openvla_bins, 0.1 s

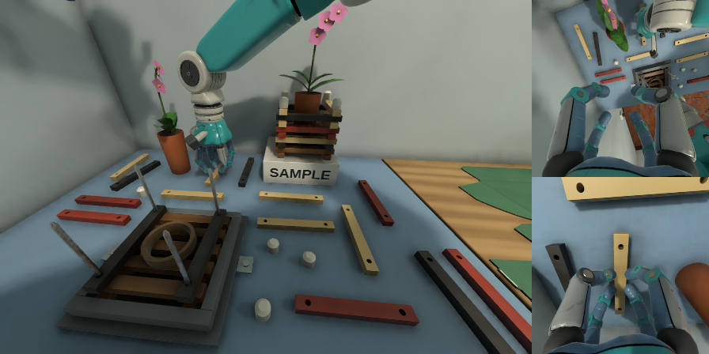R -124 -22 458, -1 84 55, -59 -45 67, 20, tips 0 -16 122, 17 0 122, 0 16 123, -17 0 122. L -250 -233 209, 0 84 55, 91 -23 36, 43, tips 0 28 123, 28 0 123, 0 -28 123, -28 0 123. Base. Head -25 33. Camera 247, 0 -84 -54

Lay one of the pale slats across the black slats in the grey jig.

128 124 124 128 128 128 9 128 128 128 128 128 128 128 128 128 128 128 128 128 128 128 128 128 128 89 128 128 128 128 128 128 128 128 128 128 128 128 128 128 128 128 128
